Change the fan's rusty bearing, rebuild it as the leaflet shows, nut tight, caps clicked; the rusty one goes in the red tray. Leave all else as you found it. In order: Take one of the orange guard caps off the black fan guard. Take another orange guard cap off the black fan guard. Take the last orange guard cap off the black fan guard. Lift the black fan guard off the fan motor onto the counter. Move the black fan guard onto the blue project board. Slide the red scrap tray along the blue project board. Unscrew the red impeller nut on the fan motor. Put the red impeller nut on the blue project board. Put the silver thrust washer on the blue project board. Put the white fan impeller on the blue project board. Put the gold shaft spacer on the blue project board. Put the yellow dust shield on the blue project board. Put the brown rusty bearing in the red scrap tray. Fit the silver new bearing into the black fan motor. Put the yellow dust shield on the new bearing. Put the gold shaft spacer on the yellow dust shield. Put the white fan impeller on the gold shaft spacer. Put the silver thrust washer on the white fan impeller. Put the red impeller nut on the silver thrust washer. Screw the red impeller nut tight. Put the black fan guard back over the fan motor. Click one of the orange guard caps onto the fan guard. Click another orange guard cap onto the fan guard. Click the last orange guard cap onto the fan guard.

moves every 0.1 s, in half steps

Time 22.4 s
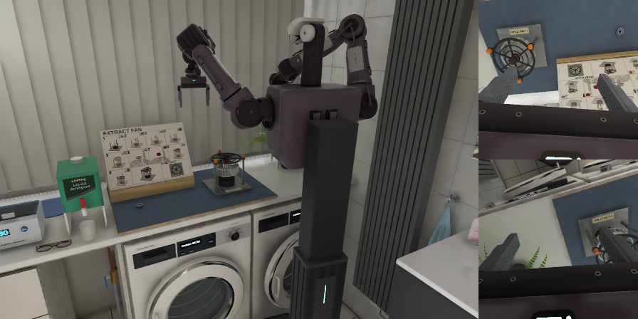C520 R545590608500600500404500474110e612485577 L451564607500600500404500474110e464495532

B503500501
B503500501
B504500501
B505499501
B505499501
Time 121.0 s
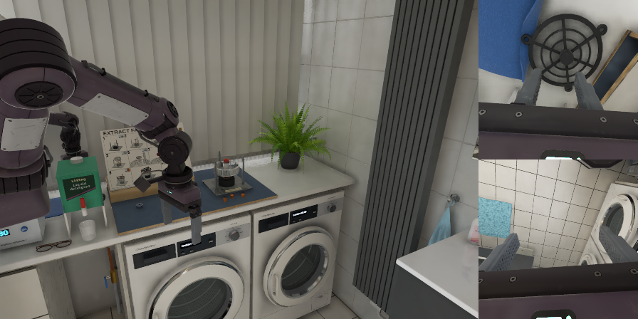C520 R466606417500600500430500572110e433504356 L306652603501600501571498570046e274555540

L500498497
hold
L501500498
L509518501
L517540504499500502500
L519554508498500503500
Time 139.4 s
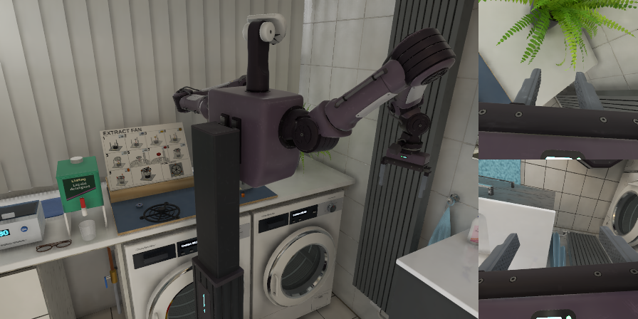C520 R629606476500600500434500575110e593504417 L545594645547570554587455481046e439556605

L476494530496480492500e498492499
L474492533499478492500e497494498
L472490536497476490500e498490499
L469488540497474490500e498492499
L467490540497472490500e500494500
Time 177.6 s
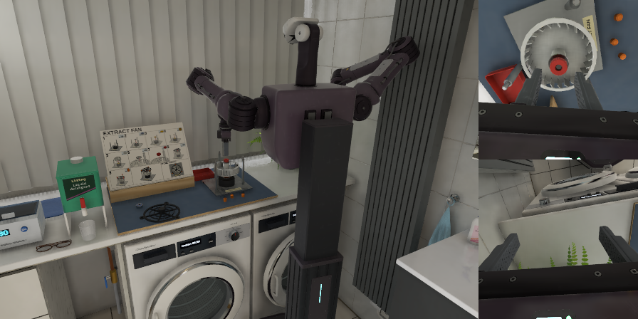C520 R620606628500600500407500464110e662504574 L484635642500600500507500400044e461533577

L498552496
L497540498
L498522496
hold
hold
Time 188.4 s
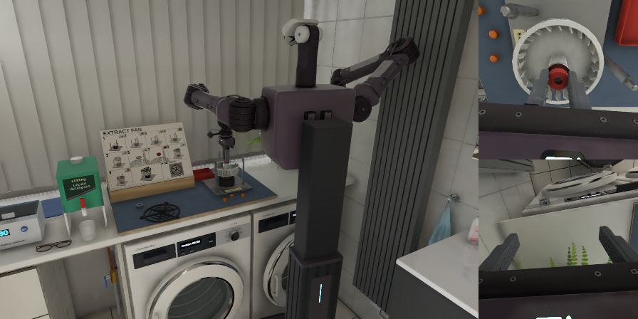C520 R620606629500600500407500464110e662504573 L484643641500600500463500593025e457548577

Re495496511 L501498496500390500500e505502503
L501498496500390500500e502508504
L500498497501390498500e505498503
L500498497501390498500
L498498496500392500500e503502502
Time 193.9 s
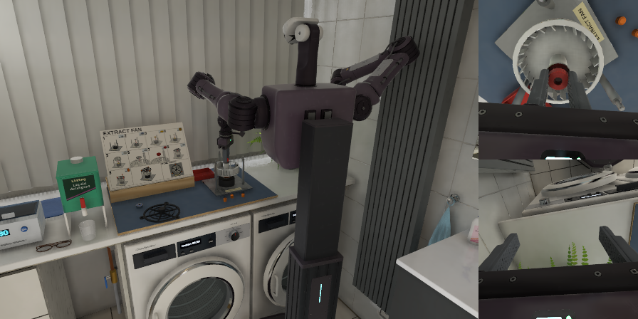C520 R620606629500600500407500464110e662504574 L484643641500600500475500403025e462537578

L500498497500412500500
L498498496501394498500
L498498496501390498500
L498498496500390500500
L498498496500390500500
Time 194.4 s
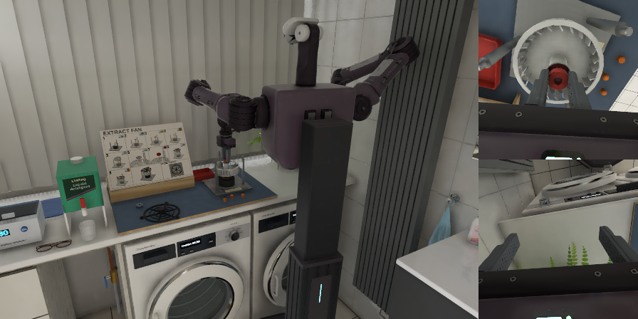C520 R620606629500600500407500464110e662504574 L484643641500600500569500428025e459544577

L499498494500390500500
L499498494500390500500
L499498494500390500500e502506501
L499498494500390500500e507496505
L499498494500390500500e507500505
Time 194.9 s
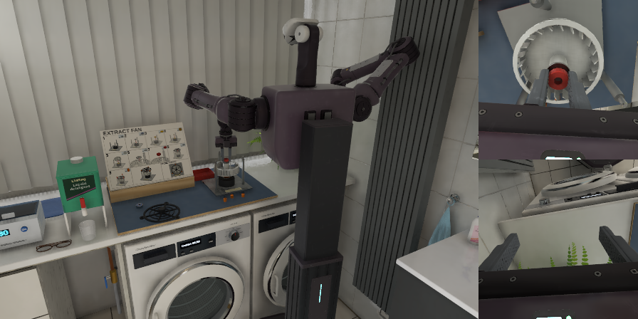C520 R620606629500600500407500464110e662504573 L484643642500600500597500525025e457548577

L499498494500390500500e505498503
L499498494500392500500
L499498494500390500500e502506504
L499498494500390500500e505498503
L501498496500390500500e507496505
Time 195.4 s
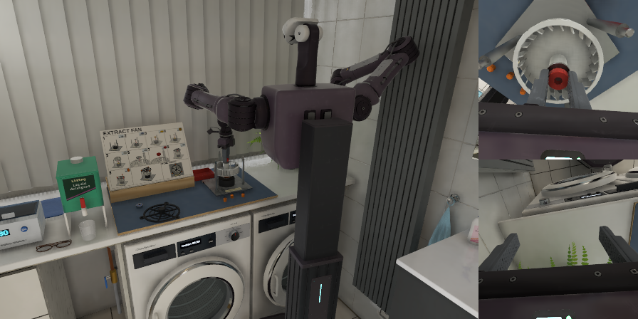C520 R620607629500600500407500464110e662504574 L484643641500600500526500596025e457548577

L501498496500390500500e508500506
L501498496501390498500e503500502
L501498496501390498500e503500502
L501498496500390500500
L501498496500390500500e503500502
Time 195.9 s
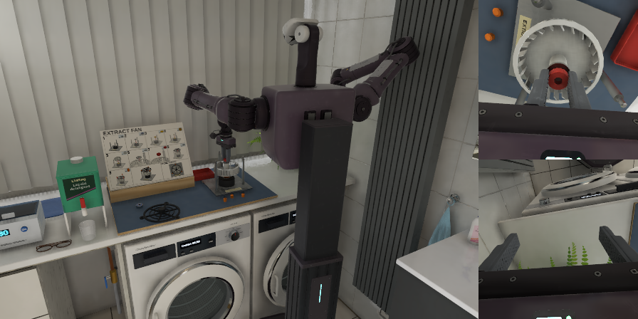C520 R620606629500600500407500464110e662504573 L484643641500600500429500570025e457548577

L501496496500390500500e505494503
L500494497500390500500e503496502
L500494497501390498500e502502501
L500492497500390500500e502500501
L498490496500398500500e500508503
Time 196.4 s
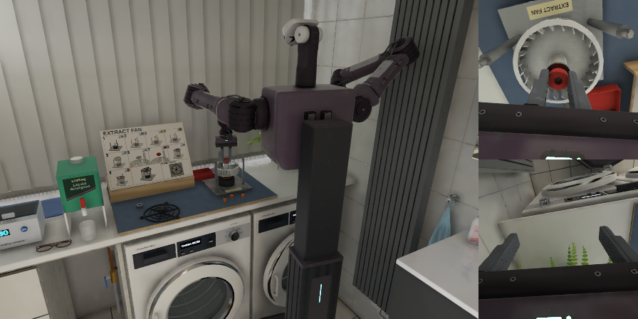C520 R620606629500600500407500464110e662505573 L484643641500600500404500473025e457548577

L500490497501436498500e499510502
L500490497500478500500e505500503
hold
hold
L498490496500500500512
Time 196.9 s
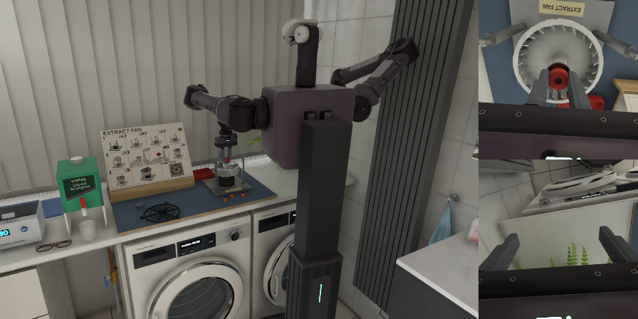C520 R620606629500600500407500464110e662505573 L484643641500600500410500456025e457549576

hold
hold
hold
L499496494
hold
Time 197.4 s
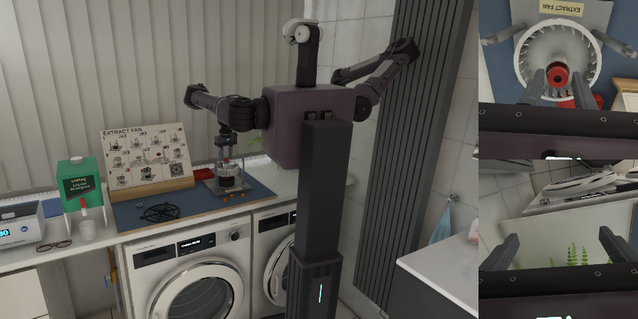C520 R620606628500600500407500464110e662504573 L484641641500600500410500456037e457548576

L500504497500508500500
L500504497500548500500
L500506497500588500500
L501502496500606500500e511482508
L501500496500610500500
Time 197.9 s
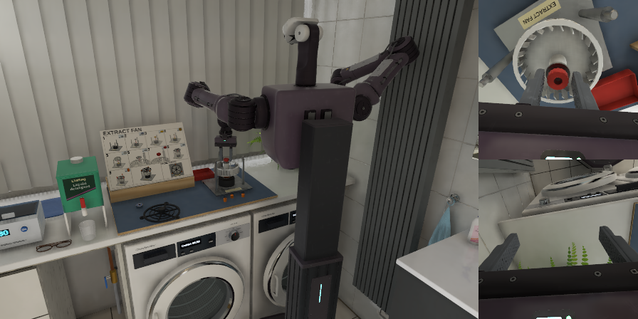C520 R620606629500600500407500464110e662504574 L484643641500600500402500521037e458546577

L500498497500610500500e514472505
L498500496500610500500
L500498497500610500500
L500498497500610500500
L498498496500610500500e505498503
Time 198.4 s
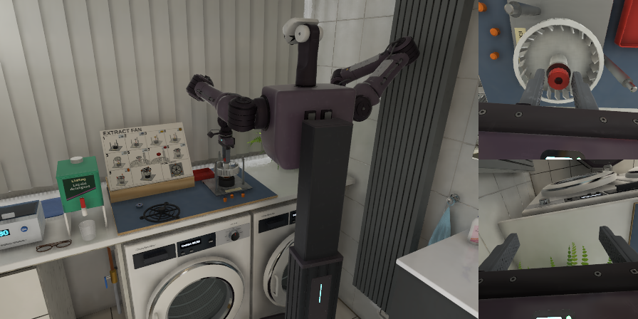C520 R620606629500600500407500464110e662504574 L484643641500600500471500596037e461539578

L500498497500610500500e499508502
L498500496500608500500e502508504
L497500498502608501500e500504500
L500498497502610501500
L500498497500610500500e507500505
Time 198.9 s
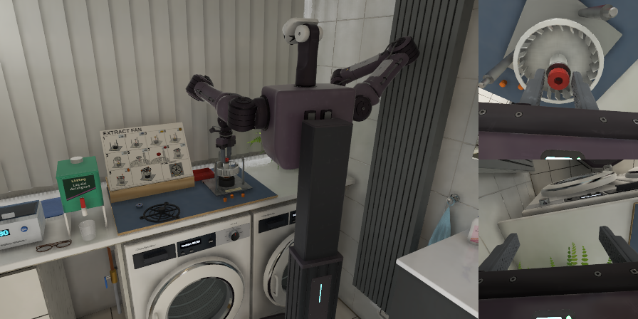C520 R620606629500600500407500464110e662504574 L484643641500600500569500573037e461539578

L500498497500610500500e500508503
L501500496500610500500e504508505
L498498496500610500500e505500503
L498498496500610500500e502502501
L500498497500610500500e505502503
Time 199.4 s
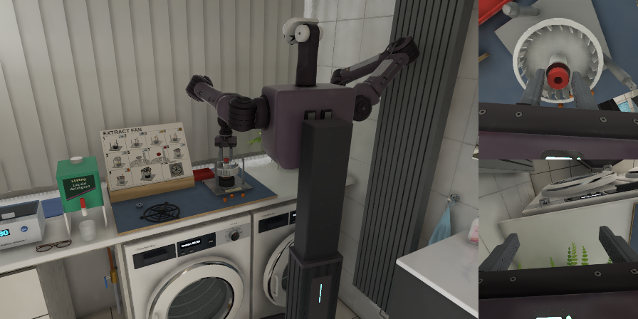C520 R620606629500600500407500464110e662504574 L484643641500600500597500476037e460540578

L500500497500610500500e507500505
L500498497500610500500e503502502
L500498497500610500500e504508505
L498500496500608500500e502506504
L498500496500608500500e502502501
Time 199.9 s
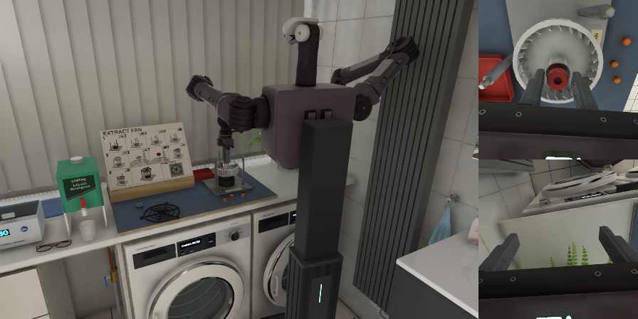C520 R620606629500600500407500464110e662504574 L484643641500600500527500404037e460540578

L498500496500610500500
L500498497500602500500
L501496498500564500500
L500498497500522500500
hold
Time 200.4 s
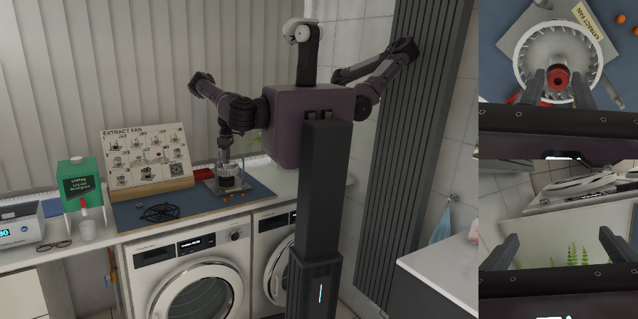C520 R620606629500600500407500464110e662504574 L484643641500600500467500405037e462537578

hold
L498498496500498500463
hold
L500498497
hold
hold
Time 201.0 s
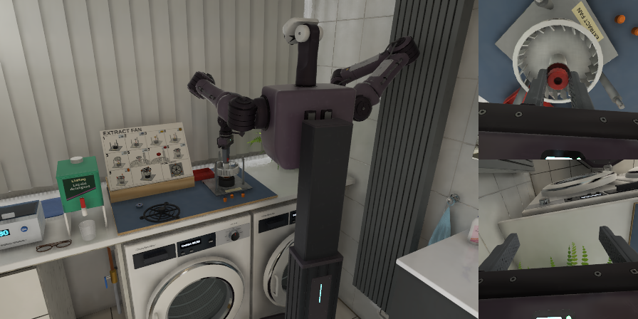C520 R620606629500600500407500464110e662504574 L484643641500600500468500405026e462537578

hold
L498500496501494498500
L498500496500454500500
L498500496500410500500
L498500496500394500500
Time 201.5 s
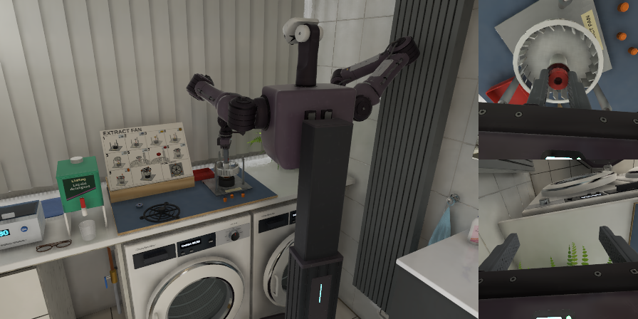C520 R620606629500600500407500464110e662504574 L484643641500600500503500400025e461539578

L498500496500392500500
L498500496500390500500
L498500496500390500500
L499500494500390500500
L499500494500390500500e499518502
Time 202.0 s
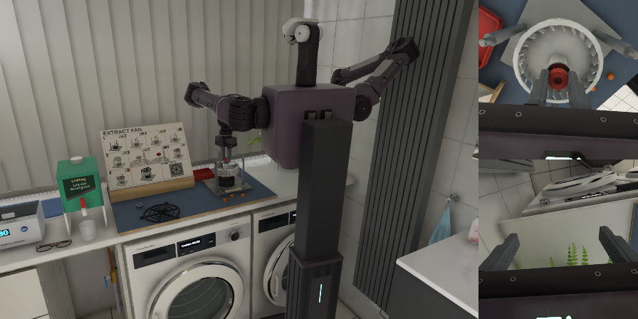C520 R620606629500600500407500464110e662504574 L484643642500600500588500453025e458547577

L499500494500390500500e503506502
L499500494500390500500e503502502
L499500494500390500500
L499500494500390500500e502504504
L499500494500390500500e508496506
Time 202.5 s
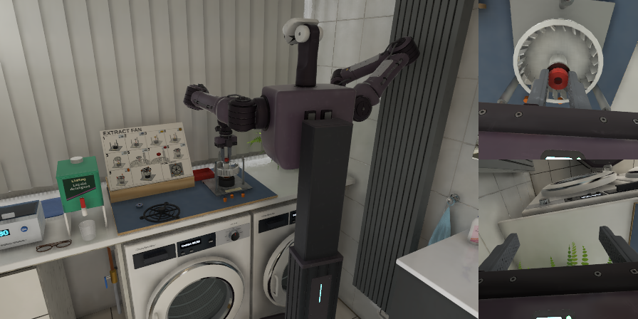C520 R620606629500600500407500464110e662504574 L484643642500600500584500554025e457548577

L499500494500390500500e507498505
L501500496500392500500e505500503
L501500496501390498500e503502502
L501500496501390498500e503500502
L501500496500390500500
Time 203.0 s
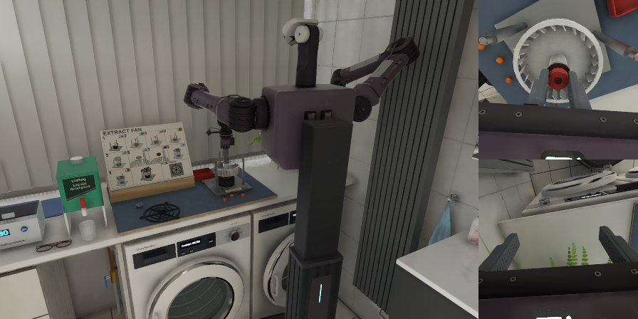C520 R620606629500600500407500464110e662505573 L484642641500600500505500600025e457547577

L501500496500390500500e502506504
L501500496501390498500e503498502
L501498496500392500500e505496503
L501496496500390500500e503500502
L500496497501390498500e503498502
